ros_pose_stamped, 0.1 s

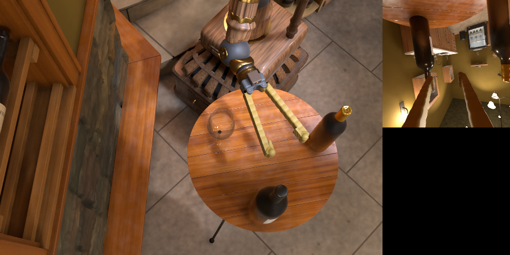R 543 492 1193, 39 92 -3, -92 39 0, 84. Camera 990 540 2320, -25 -23 -94, -67 74 0
pose: {position: {x: 0.5435, y: 0.4923, z: 1.1927}, orientation: {x: -0.398, y: 0.598, z: 0.384, w: 0.580}}
gripper: {position: 0.0842}

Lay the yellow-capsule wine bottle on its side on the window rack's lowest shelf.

pose: {position: {x: 0.5058, y: 0.4757, z: 1.1603}, orientation: {x: -0.446, y: 0.571, z: 0.424, w: 0.543}}
gripper: {position: 0.0892}
